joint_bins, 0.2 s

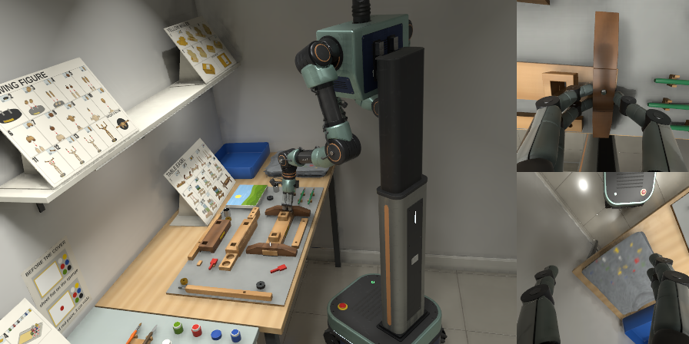R joints 5 0 107 0 -112 -90, 432 -239 233, 0 0 -100, 0 100 0, 126, tips 0 -75 146, 12 74 147, -12 74 147. L joints -28 3 103 -1 -70 127, 266 271 54, 9 8 -99, 57 -82 -1, 25, tips 0 22 146, 12 -20 146, -12 -20 146. Torso joints 945. Base. Camera -980 1276 992, 74 -52 -42, -62 -77 -15

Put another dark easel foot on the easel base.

128 128 128 128 128 128 255 128 128 128 128 128 128 128 128 128 128 127 128 127 128 128 19 128 129 128 128 127 128 128 126 128 128 128 128 128
